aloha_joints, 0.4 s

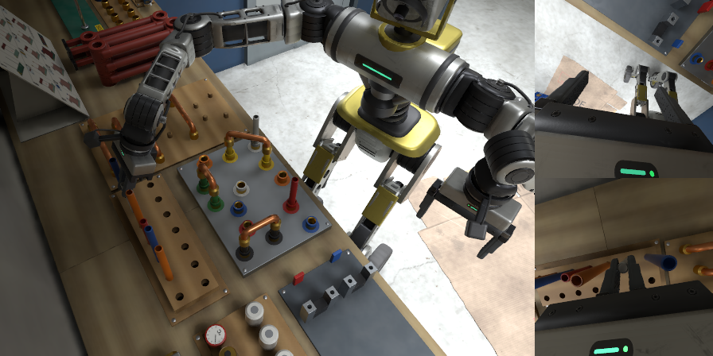R joints 86 39 -82 72 -113 79 50, 627 -279 924, 39 -11 -91, -28 -96 0, 14. L joints 109 75 -79 122 -69 112 -129, 320 310 1043, 0 0 -100, 0 -100 0, 110. Torso joints 351. Base. Camera 827 283 1682, -46 -37 -81, -66 75 4
[1.904, 1.311, -1.386, 2.127, -1.212, 1.947, -2.249, 1.00, 1.509, 0.684, -1.431, 1.265, -1.965, 1.377, 0.874, 0.13, 0.351, 0.000, 0.000, 0.000]

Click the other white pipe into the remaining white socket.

[1.904, 1.312, -1.386, 2.127, -1.212, 1.947, -2.249, 1.00, 1.621, 0.724, -1.382, 1.423, -1.907, 1.545, 0.925, 0.00, 0.351, 0.000, 0.000, 0.000]
